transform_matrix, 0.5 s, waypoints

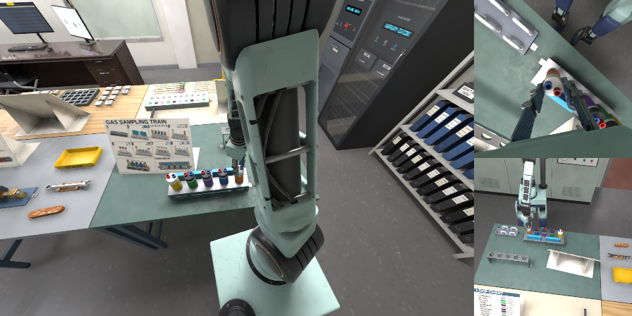R 374 -5 170, 0 -1 -100, -71 70 -1, 44. Base. Head -16 52. Camera -8 114 753, 59 -17 -79, -28 -96 0
matrix: -0.700 -0.715 0.002 0.374 -0.715 0.700 -0.009 -0.005 0.006 -0.008 -1.000 0.170; gripper: 0.044
base: 0.000 0.000 0.000
head: -0.280 0.906

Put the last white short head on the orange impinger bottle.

matrix: -0.700 -0.714 0.003 0.374 -0.714 0.700 -0.009 -0.005 0.005 -0.008 -1.000 0.164; gripper: 0.030
head: -0.280 0.905
